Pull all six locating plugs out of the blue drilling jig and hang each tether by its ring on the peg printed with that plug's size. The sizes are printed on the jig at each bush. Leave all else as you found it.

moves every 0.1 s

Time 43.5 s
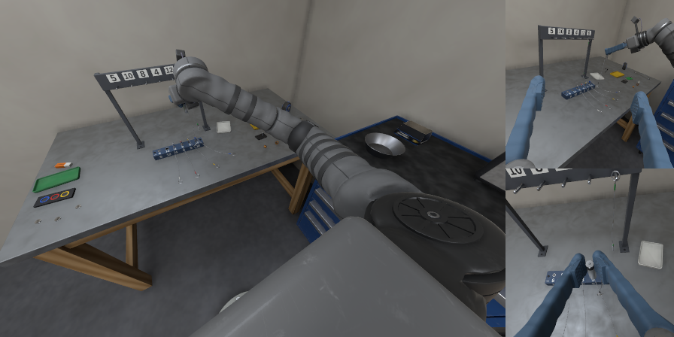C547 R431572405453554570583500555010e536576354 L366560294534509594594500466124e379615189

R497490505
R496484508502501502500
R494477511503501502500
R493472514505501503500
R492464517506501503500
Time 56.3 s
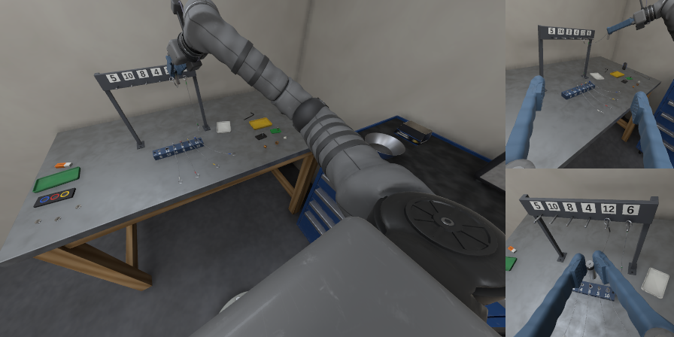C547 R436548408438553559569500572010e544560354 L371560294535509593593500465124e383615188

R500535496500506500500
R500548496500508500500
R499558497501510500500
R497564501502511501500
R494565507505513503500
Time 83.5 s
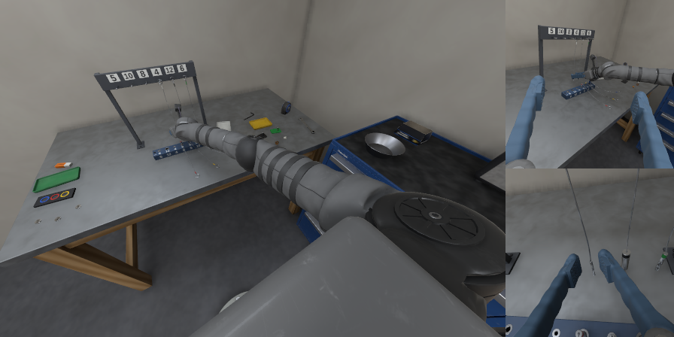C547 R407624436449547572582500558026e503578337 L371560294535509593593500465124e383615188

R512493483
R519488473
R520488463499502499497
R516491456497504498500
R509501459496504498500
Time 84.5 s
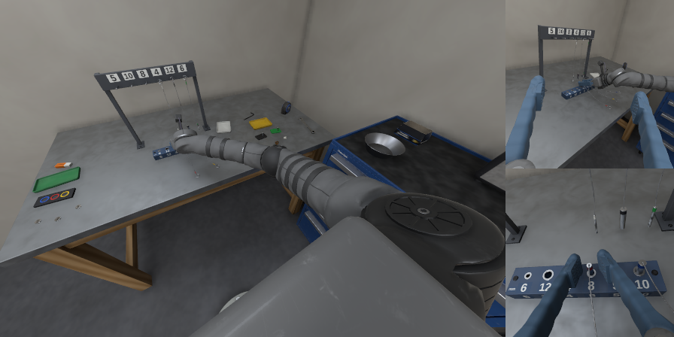C547 R407628418453551572584500555023e516591344 L366560295534509594594500466124e379615189

hold
hold
R500501500
hold
hold
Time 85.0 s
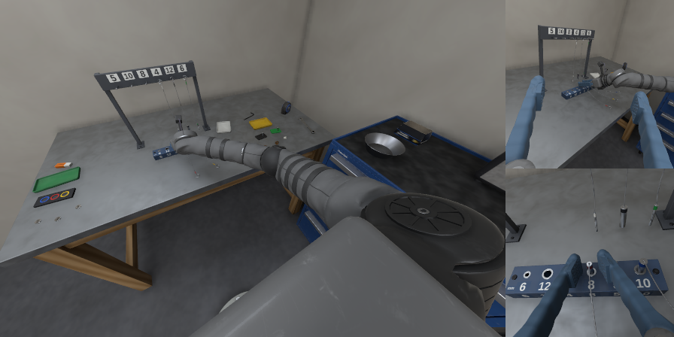C547 R407628418453551572584500555023e516591343 L366560294534509594594500466124e379615189

hold
hold
hold
R500500500500500500477
hold
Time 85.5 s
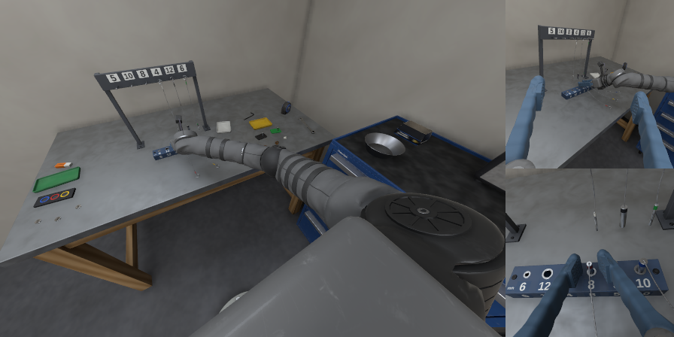C547 R407629418453551572584500555023e516591343 L366560294534509594594500466124e379615189

hold
hold
hold
hold
R500499500
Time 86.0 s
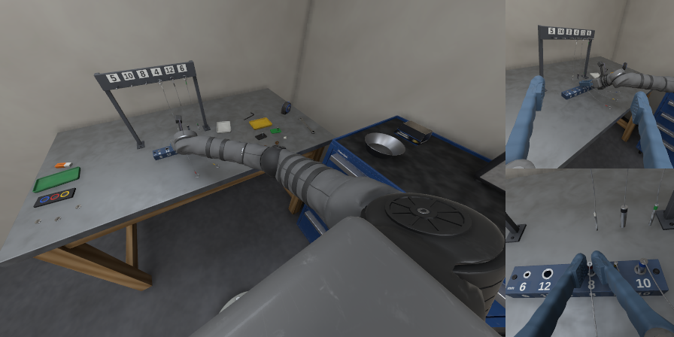C547 R414628417454551572584500554006e522591341 L371560294535509593593500465124e383615188

R500494500
R500487500
R501477498
R503469496
R509464485499499500500
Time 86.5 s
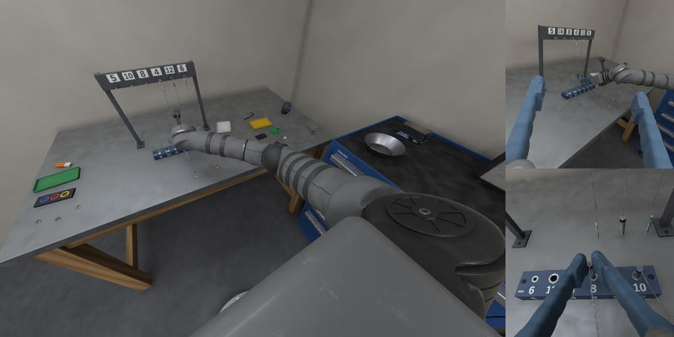C547 R414621416454551572584500554006e523589342 L371560294535509593593500464124e383615188

R517463473499498500500
R523463462499497499500
R527463456499496499500
R528462453498496498500
R530462452498496498500
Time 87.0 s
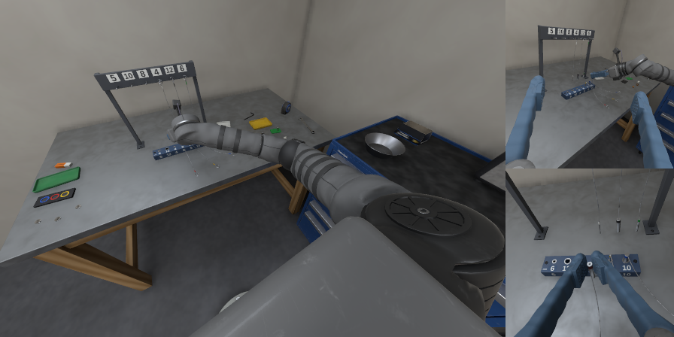C547 R417605401450553569581500559006e530589348 L366560294534509594594500466124e379615189

R530464451498496498500
R531466450498497498500
R531468449497497498500
R531469448497497498500
R528469454497498498500
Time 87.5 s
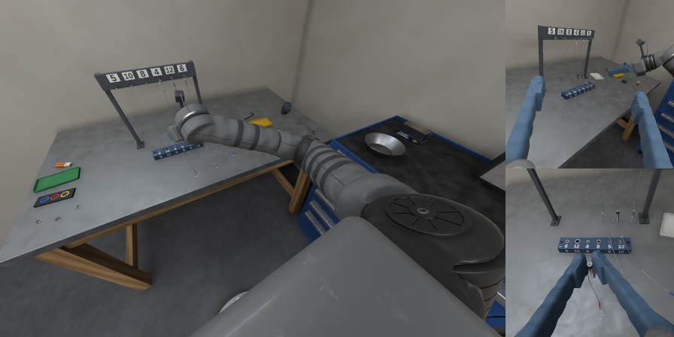C547 R437590379448555565579500562006e546587348 L371560294535509593593500464124e383615188

R523468462498499498500
R514465475
R507463487
R499464498500500500500
R494466506501499501500
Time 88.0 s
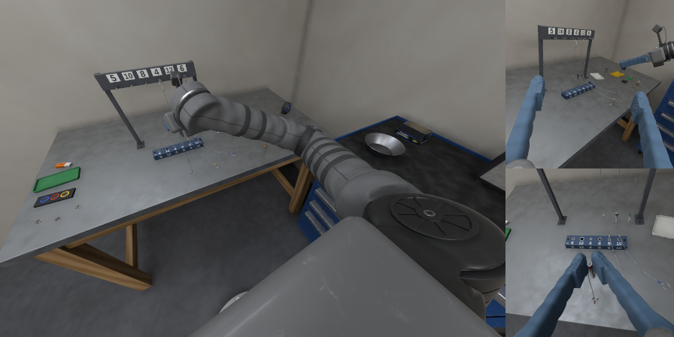C547 R435576372448557564577500563006e539580353 L366560294534509594594500466124e379615189

R489469512502500502500
R486470517504500503500
R482470521505500503500
R479467525505500504500
R475462530506501505500
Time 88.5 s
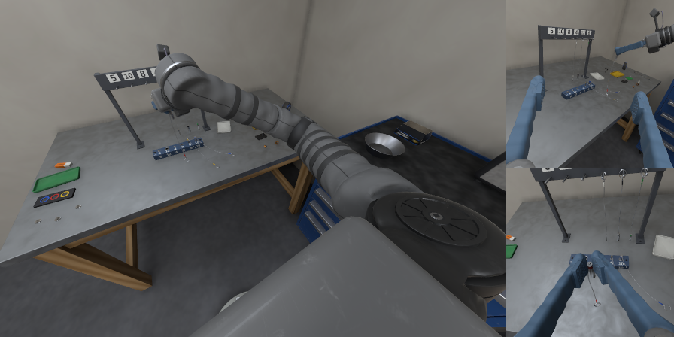C547 R428563380446552566577500563006e534573354 L366560295534509594594500466124e379615189

R473458533507501506500e477485500
R471455535507501506500
R470454536507500506500
R470453537508500506500
R469453537508500507500
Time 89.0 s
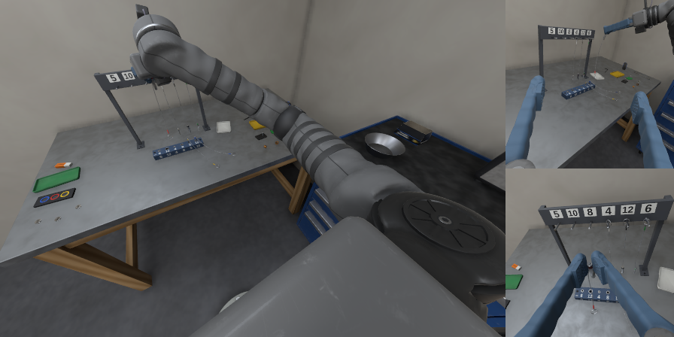C547 R416544395443541571578500562006e524564354 L366560295534509594594500466124e379615189

R469453537508501507500
R469453537508501507500
R470453536508501506500
R470453535508501506500
R472456533508501506500
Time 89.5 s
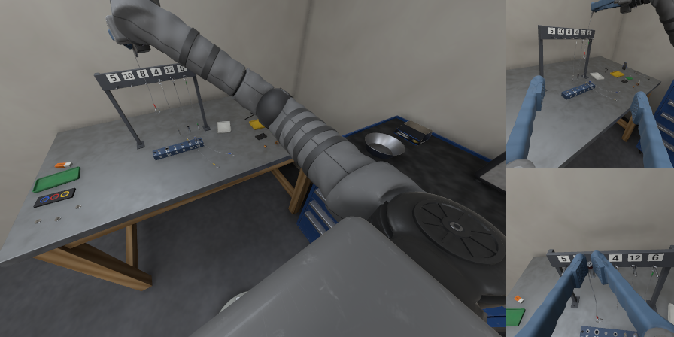C547 R403525411442529576579500561006e512552351 L366560295534509594594500466124e379615189

R474459531507500506500
R478465527507500505500
R482469524506500504500
R484475519505500503500
R487480515504500503500
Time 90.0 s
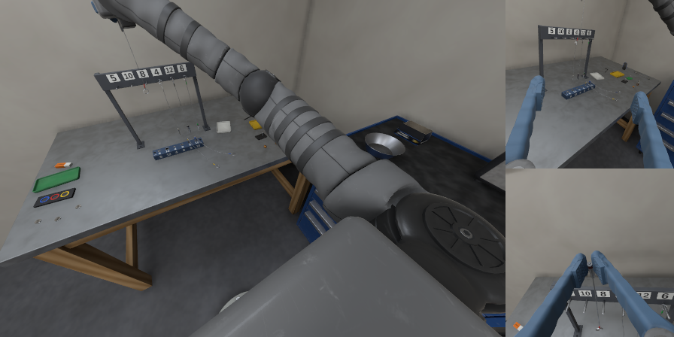C547 R401511420441520578580500560006e508540344 L371560294535509593594500465124e383615188

R491486511
R494491507
R497495504
hold
hold
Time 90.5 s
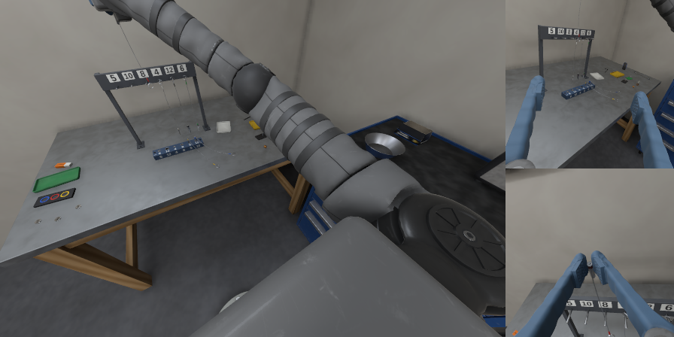C547 R399508422441518579580500560006e505536341 L371560294535509593594500465124e383615188

hold
hold
hold
hold
hold
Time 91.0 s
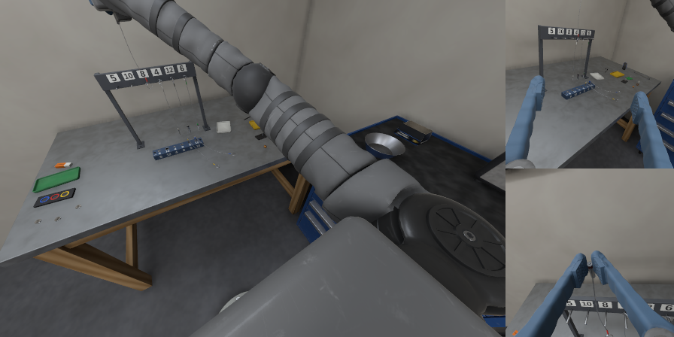C547 R392508423440518578579500561006e499536343 L366560294534509594594500466124e379615189

hold
hold
hold
hold
hold
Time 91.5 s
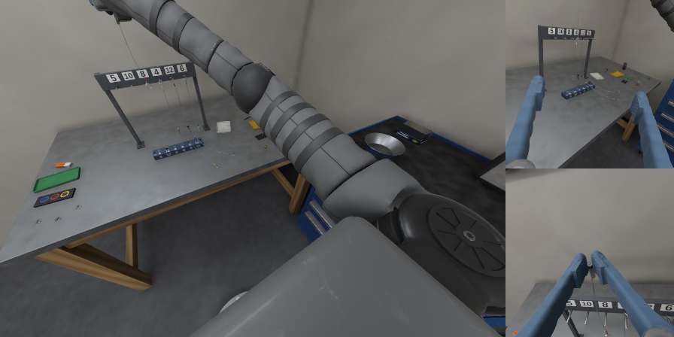C547 R392508423440518578579500561006e499536343 L366560294534509594594500466124e379615189

hold
hold
hold
hold
hold
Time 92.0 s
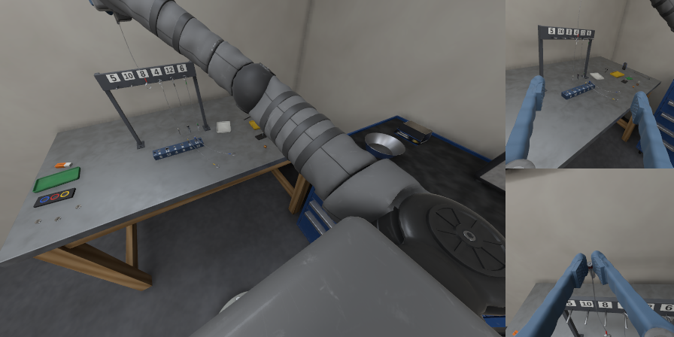C547 R392508423440518578579500561006e499536343 L366560294534509594594500466124e379615189

hold
hold
hold
R499500501
R497499503502500501500
